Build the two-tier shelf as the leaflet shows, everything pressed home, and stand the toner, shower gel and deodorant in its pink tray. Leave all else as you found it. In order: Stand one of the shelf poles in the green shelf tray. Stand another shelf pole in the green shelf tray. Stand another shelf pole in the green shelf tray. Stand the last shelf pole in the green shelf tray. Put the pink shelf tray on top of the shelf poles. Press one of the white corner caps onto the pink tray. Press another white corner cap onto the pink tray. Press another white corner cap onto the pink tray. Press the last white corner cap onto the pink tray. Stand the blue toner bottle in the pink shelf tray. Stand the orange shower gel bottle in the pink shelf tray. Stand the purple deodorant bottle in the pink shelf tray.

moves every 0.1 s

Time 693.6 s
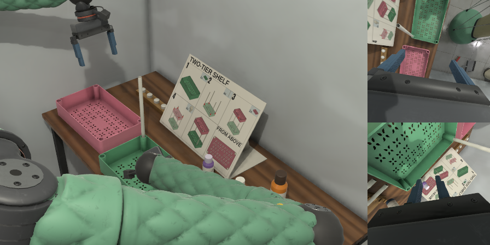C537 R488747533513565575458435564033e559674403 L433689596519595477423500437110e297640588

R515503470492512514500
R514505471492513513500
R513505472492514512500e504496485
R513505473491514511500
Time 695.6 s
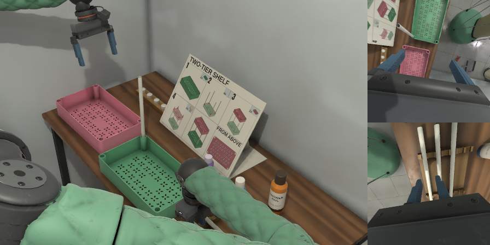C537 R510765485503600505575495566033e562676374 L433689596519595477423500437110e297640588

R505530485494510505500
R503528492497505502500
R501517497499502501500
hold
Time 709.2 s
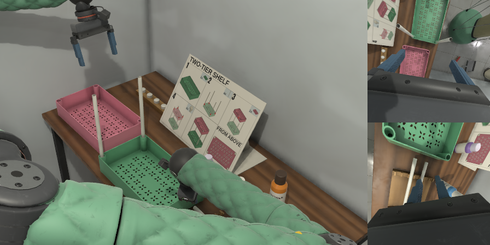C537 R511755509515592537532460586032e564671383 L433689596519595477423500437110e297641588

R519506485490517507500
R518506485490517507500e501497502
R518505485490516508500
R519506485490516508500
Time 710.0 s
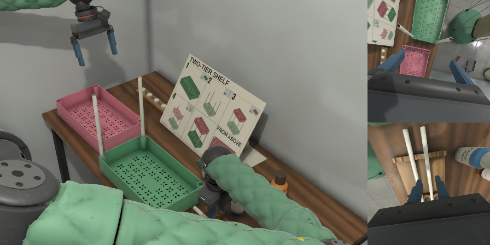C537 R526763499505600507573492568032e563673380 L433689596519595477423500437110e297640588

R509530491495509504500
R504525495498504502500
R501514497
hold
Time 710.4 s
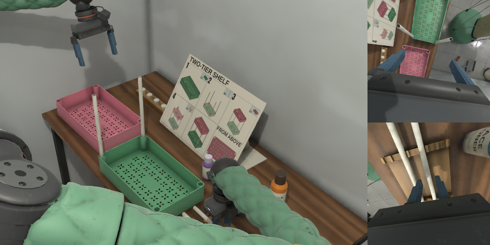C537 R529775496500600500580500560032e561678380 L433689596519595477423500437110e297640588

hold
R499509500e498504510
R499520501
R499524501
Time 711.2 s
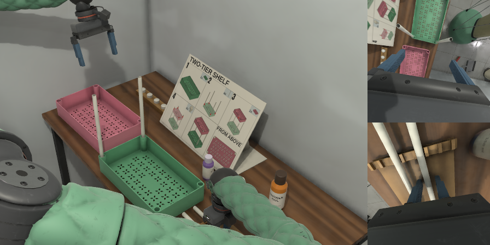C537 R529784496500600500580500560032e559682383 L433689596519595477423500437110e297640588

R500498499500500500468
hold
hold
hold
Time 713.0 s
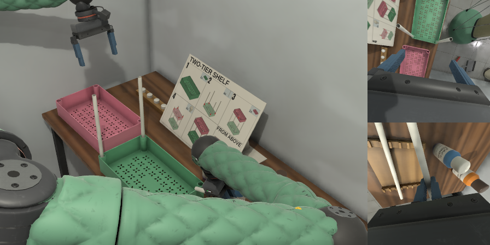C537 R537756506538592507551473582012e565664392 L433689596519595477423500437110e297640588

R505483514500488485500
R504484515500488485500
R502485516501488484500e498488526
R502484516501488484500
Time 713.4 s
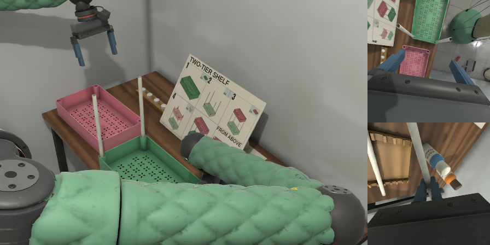C537 R538750513556582515529464588012e565659400 L433689596519595477423500437110e297640588

R500484516500488485500
R499485515500488485500
R497485515500488485500
R497485514500488485500
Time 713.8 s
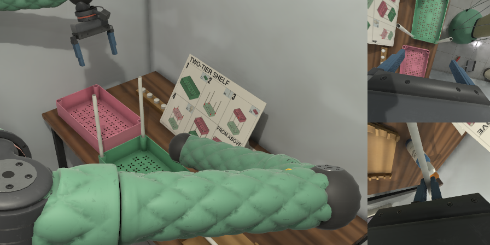C537 R538744520568568526505460592012e564654408 L433689596519595477423500437110e297640588

R496485515500488485500
R494486514501488485500
R493486514501488484500
R492487513500488485500
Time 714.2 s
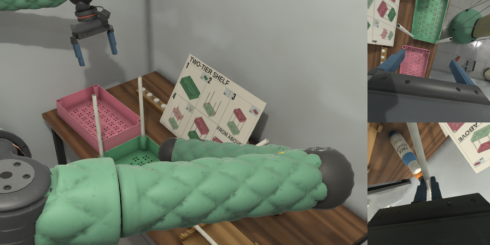C537 R535739526576552539480461590012e562650416 L433689596519595477423500437110e297640588

R491488513500488485500e493489525
R490488513501488485500
R489489512501488485500
R488489512500488485500
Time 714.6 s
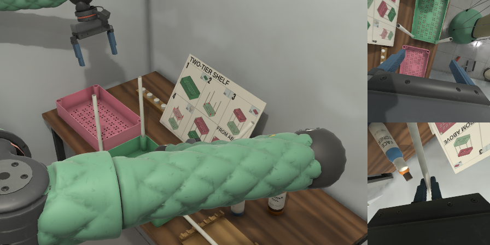C537 R531734532577535553457468585012e560645425 L433689596519595477423500437110e297640588

R487490511500488485500e493501516
R486491510500488485500e496511506
R486492509500488485500e498516500
R485492508501487485500e497517500
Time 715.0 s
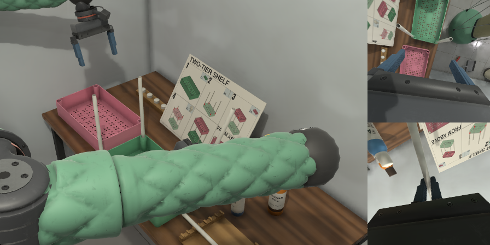C537 R525731537573520565438480576012e559647428 L433689596519595477423500437110e297640588

R485493508501488485500e498516499
R485495508501488485500e498517498
R484500507501488485500e497519499
R485504505501489486500e497521497
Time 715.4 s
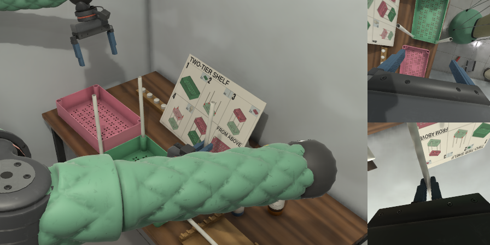C537 R520730540565506576424492565012e558653426 L433689596519595477423500437110e297640588

R489512503500492490500e496527494
R494515501500495494500e496530490
R497511499e497521493
hold
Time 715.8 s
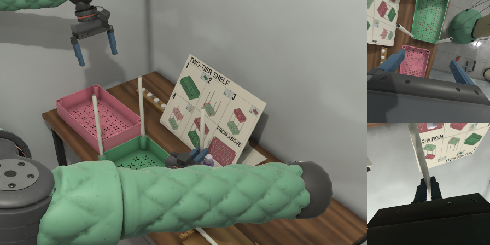C537 R517736541559499581419500559012e557663422 L433689596519595477423500437110e297640588

hold
hold
R500500499
R500501498
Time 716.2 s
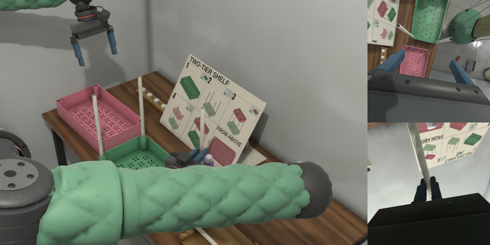C537 R517736541558500581419500558012e557664422 L432689596519595477423500437110e297640588

R499502497
R499502497
R499503498
R500504498
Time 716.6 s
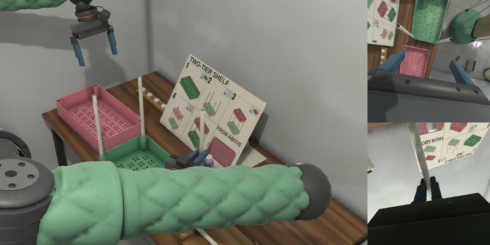C537 R516738541558500581419500558012e557665422 L433689596519595477423500437110e297640588

R500505498
R500505499
R499504499
R499504499
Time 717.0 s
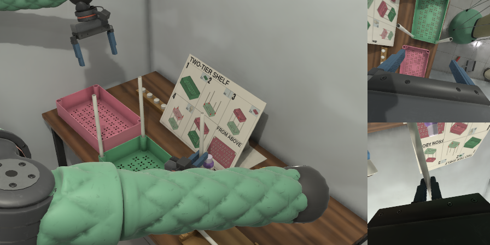C537 R517740541559500581419500559012e556666423 L433689596519595477423500437110e297640588

R500504498
R500504498
R500504499
R499505499
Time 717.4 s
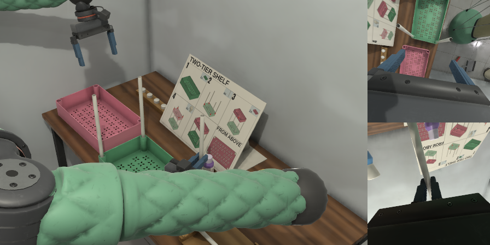C537 R517743541559500581419500559012e555668423 L433689596519595477423500437110e297640588

R500505499
R500505498e497510499
R500504498e497515494
R500505498e497517492
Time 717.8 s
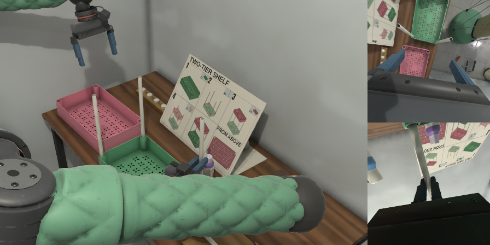C537 R517745541559500581419500559012e555672421 L433689596519595477423500437110e297640588

R500504499e497512496
R499504499e496509500
R500504499
R500505499
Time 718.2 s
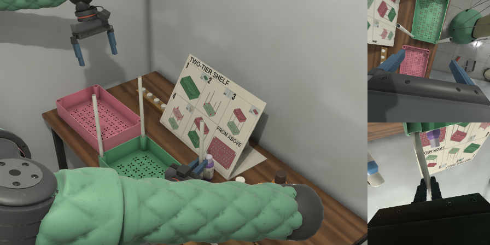C537 R517748541559500581419500559012e554675419 L433689596519595477423500437110e297640588

R500505498
R500498498
hold
hold
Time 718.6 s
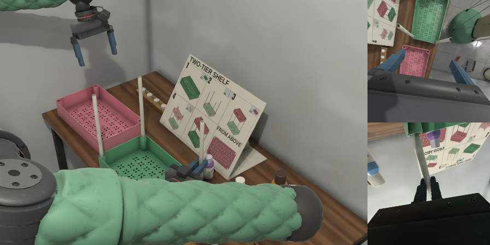C537 R517748541558500581419500558012e554676419 L433689596519595477423500437110e297640588

hold
hold
hold
R499499499500500500520
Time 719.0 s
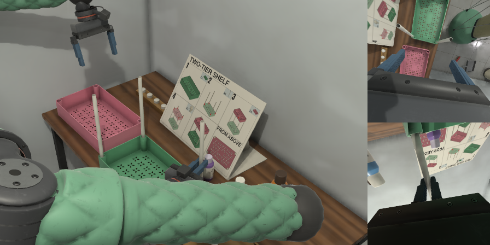C537 R517748541558500581419500558012e554676419 L433689596519595477423500437110e297640588

R499499499
hold
hold
R499498497
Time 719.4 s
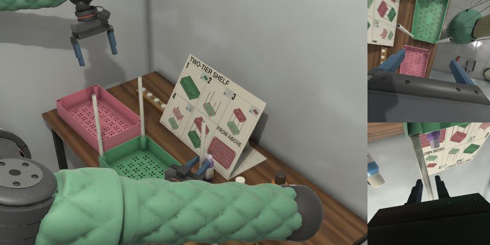C537 R516748541558500581419500558032e554676419 L433689596519595477423500437110e297640588

R493498489
R486499478
R484499471499500506500e503503487
R487498469498500512500e507499480
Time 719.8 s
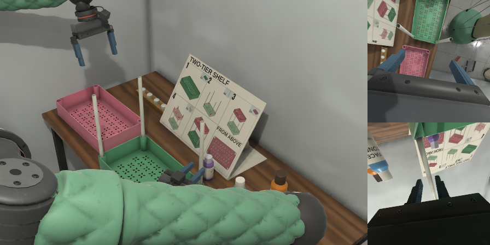C537 R511748532558504581419496559032e555677415 L433689596519595477423500437110e297640588

R493496474497500517500e509496477
R500498480497501518500e509495477
R504497486497501519500
R504498488496500519500
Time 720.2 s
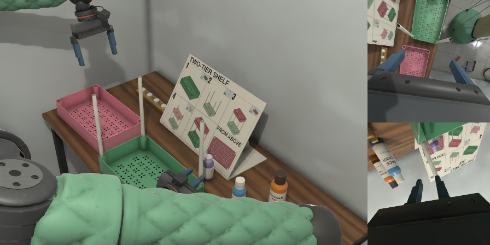C537 R511747525556523580423478560032e559674404 L433689596519595477423500437110e297640588

R504498488496500519500
R503497487497500519500
R503497487497501519500e508487480
R503497486496501520500
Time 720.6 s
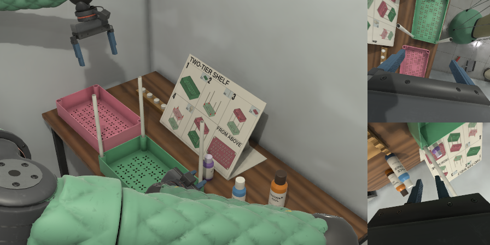C537 R513747520547541578432461562032e563670394 L433688596519595477423500437110e297640588

R503497487496502519500
R503498487496503519500
R503500487496505518500
R504500486496506518500
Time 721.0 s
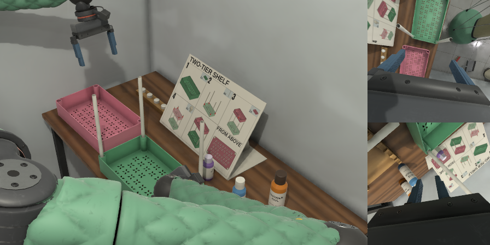C537 R514747515538557573448449568032e565666385 L433689596519595477423500437110e297640588

R503501486496507517500
R504501487495509517500e503492492
R503503487495510516500e502493497
R503503487495511515500
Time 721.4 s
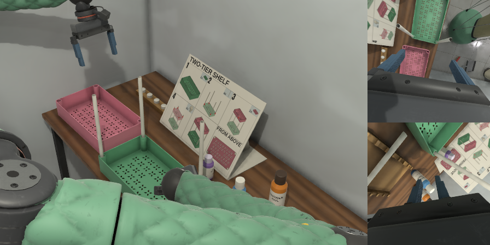C537 R516748510532570564470444577032e566663380 L433689596519595477423500437110e297640588

R503504487494512514500
R503504487494512514500
R503504488494513513500
R503505488494514512500
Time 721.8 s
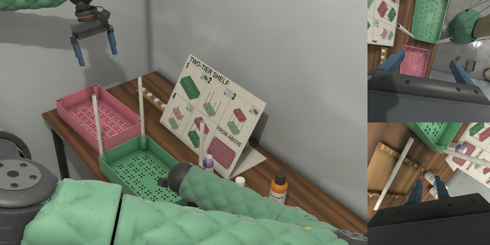C537 R517750505528581552495447585032e566662377 L433689596519595477423500437110e297640588

R503506488494514511500
R504506488493514511500
R503506488493515511500
R502507489493516510500
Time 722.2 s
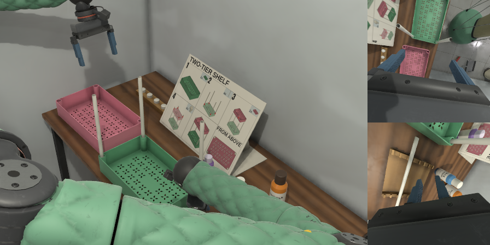C537 R518753501524589538522457587032e566663376 L433689596519595477423500437110e297640588

R502507489493515509500e499503508
R502506489493515509500e499501508
R503506489492516509500
R502507489492516509500
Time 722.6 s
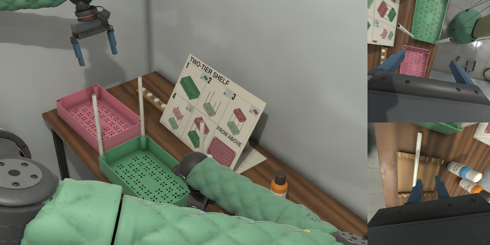C537 R519756497519595523546470584032e566664378 L433689596519595477423500437110e297640588

R501508489493515509500
R501508489493515509500
R501510489493515509500
R501513490493515509500
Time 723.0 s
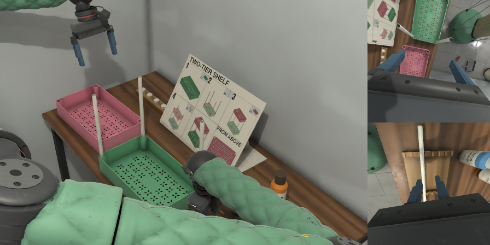C537 R520761492510599510566486574032e565667377 L433689596519595477423500437110e297640588

R501520490493516509500
R501525491493515508500
R500528492495510506500
R500526495497505503500e495513508
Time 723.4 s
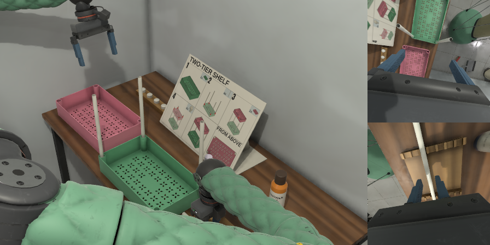C537 R520772490501600500579499561032e563674378 L433689596519595477423500437110e297640588

R500517497499502501500
R500506499
hold
hold
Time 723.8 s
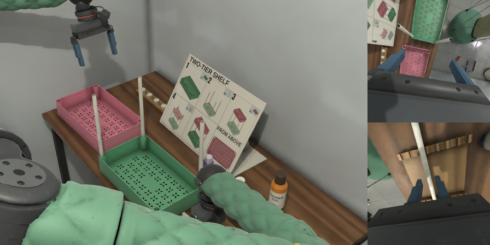C537 R520775489501600500580500560032e562675379 L433689596519595477423500437110e297640588

R500484499
R500468499
R501452498
R502446495e509474496
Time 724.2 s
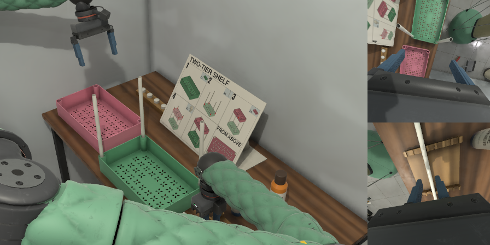C537 R520761489501600500580499560032e564671377 L433689596519595477423500437110e297640588

R506442491e510469491
R510444486
R516449479
R519452474
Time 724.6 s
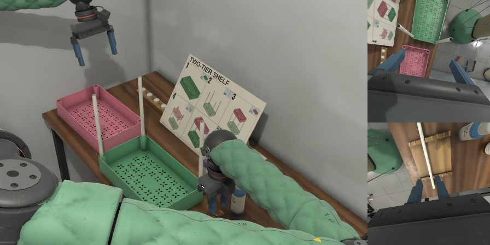C537 R524742484501600500580499560032e567658368 L433689596519595477423500437110e297640588

R518462475
R513473480
R508485489
hold
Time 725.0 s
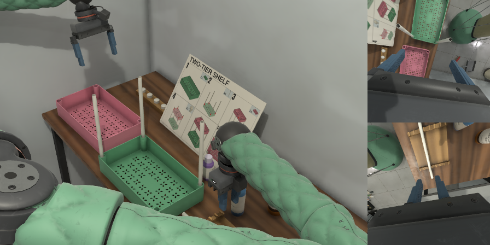C537 R530730476501600500580499560032e568651358 L432688596519595477423500437110e297640588

hold
hold
R496511503
R491524509500500501500e500512520
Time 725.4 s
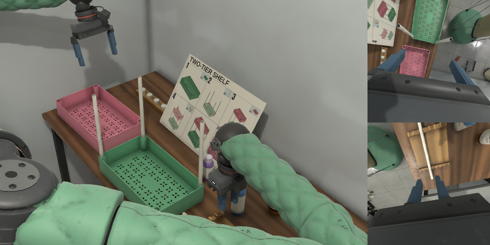C537 R529733478500600500580500560032e568652359 L433689596519595477423500437110e297640588

R486539515
R486544519
R485549519
R486551518
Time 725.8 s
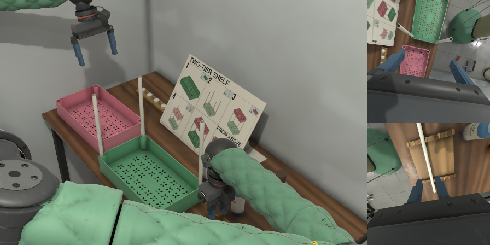C537 R524752486499600499580501560032e566662370 L433689596519595477423500437110e297640588

R488553513e491530527
R492552508e491527522
R496543503
R498531500
